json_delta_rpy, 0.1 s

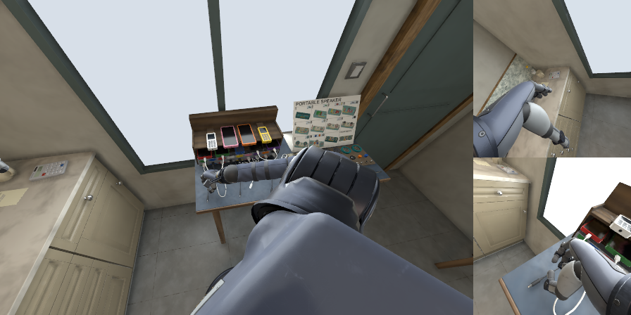R 456 -290 53, 11 32 -94, 97 -23 4, 8, tips 17 31 106, 18 63 108, 7 44 74, -10 40 66, -22 39 60. L 607 60 520, 0 0 -100, -100 0 0, 96, tips 15 12 123, 21 -106 124, 4 -106 125, -13 -107 122, -28 -104 102. Base. Head -53 50. Camera 97 -62 757, 39 -51 -76, -79 -61 0

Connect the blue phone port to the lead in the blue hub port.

{"right": {"position": {"x": -3.7, "y": 3.1, "z": -3.8}, "rotation": {"roll": -0.1, "pitch": 0.3, "yaw": 6.7}}}
